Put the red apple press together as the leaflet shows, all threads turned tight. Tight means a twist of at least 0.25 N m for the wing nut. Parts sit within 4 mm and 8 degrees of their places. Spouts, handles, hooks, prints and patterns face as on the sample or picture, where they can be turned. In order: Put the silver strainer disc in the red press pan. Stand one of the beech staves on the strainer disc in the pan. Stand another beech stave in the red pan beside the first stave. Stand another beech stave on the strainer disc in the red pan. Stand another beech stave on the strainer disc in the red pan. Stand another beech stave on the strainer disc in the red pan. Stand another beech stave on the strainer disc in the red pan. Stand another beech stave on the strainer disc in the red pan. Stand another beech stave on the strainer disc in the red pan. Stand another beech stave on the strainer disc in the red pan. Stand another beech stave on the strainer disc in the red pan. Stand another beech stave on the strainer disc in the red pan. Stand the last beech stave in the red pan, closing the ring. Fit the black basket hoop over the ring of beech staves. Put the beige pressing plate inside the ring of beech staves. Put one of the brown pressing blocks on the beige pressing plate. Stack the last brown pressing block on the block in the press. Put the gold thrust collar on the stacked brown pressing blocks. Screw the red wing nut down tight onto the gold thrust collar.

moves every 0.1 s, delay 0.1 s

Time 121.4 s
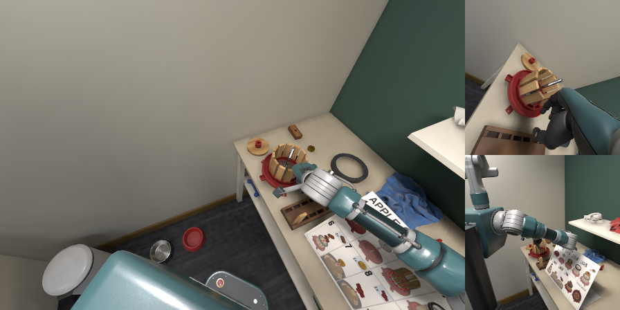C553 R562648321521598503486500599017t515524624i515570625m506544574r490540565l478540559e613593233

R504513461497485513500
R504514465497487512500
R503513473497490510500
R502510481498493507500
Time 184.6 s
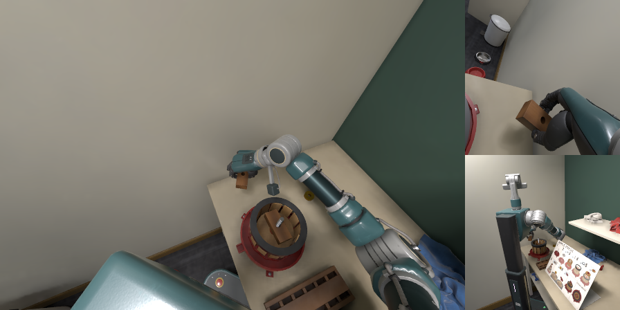C553 R504639330503598520402499519034t515521624i524570625m506570625r490543556l478542551e581611263

R451477480500512500500
R451478479500512500500
R453479480500512500500
R456480481500511500500
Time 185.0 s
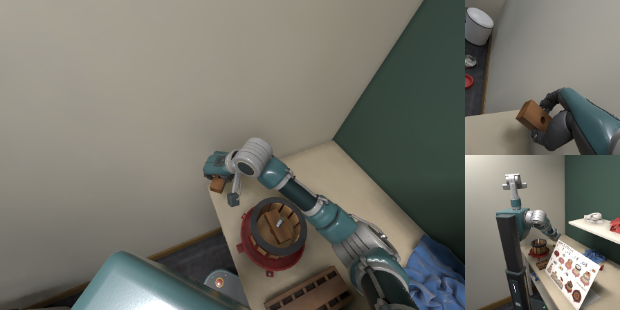C553 R488631323506598519406499534034t515521624i524570625m506570625r490543556l478542551e572613267

R465484485500509500500
R474488489500506500500
R487495494
R495498497
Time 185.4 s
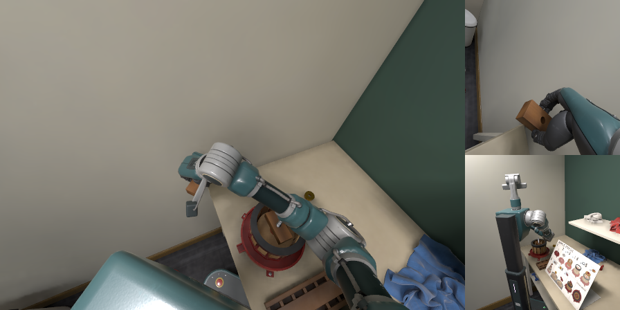C553 R473624316509598518411499546034t515521624i524570625m506570625r490543556l478542551e559614273

hold
hold
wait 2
R500501499
hold
